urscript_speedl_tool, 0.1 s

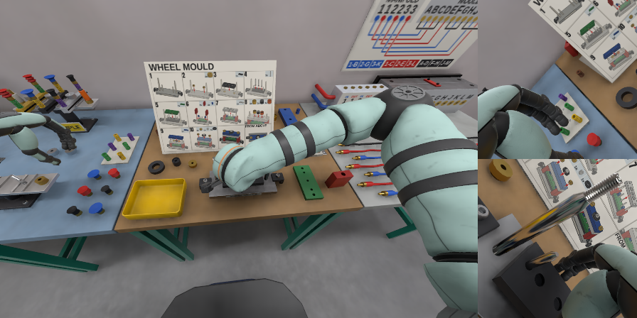R 11 415 276, 18 98 0, -11 2 99, 71, tips 13 -2 104, 20 82 105, 6 81 106. L -363 250 223, 0 100 0, 10 0 -100, 30, tips 13 -18 105, 20 -60 105, 6 -61 106. Base. Head -6 39. Camera 1304, 2 76 64, 100 -2 0

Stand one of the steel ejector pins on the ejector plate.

speedl(in_tool([-0.021, -0.001, -0.117, 0.00, 0.00, 0.00]), a=5) # right
rq_move(47) # right
set_thumb([0.000, 0.000, 0.000]) # right
set_index([0.000, 0.000, 0.000]) # right
set_middle([-0.002, -0.019, -0.001]) # right
speedl(in_tool([0.000, 0.000, 0.000, 0.00, 0.00, 0.00]), a=5) # left
rq_move(161) # left
set_thumb([0.000, 0.000, 0.000]) # left
set_index([0.000, 0.000, 0.000]) # left
set_middle([0.000, 0.000, 0.000]) # left
set_base([0.000, 0.000, 0.00])
set_head([0.00, 0.00])
